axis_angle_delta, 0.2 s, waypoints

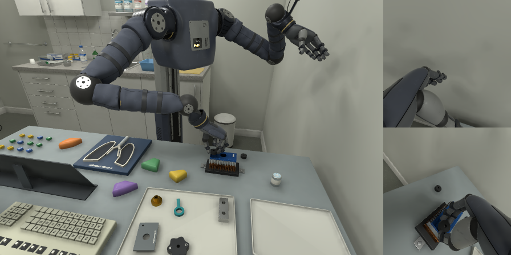R 363 -190 85, 0 -1 -100, 63 78 -1, 18, tips 15 29 124, 24 62 125, 6 63 125, -10 42 57, -22 41 51. L 531 182 420, 60 -45 -66, -50 -86 13, 96, tips 15 12 123, 21 -106 124, 4 -106 125, -13 -107 122, -28 -104 102. Base. Camera 758 -741 535, -60 65 -46, 73 68 0

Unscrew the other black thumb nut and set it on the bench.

right position: 0.0 -0.1 0.0; rotation: 0.01 0.02 1.00 21.5; gripper: 0.5; thumb: 0.1 1.4 -0.3; index: -0.1 -0.6 -0.2; middle: 0.0 -0.6 -0.2; ring: 0.1 -0.1 0.0; little: 0.0 0.0 0.0
left position: -0.1 0.0 0.1
base: 0.0 0.0 0.0
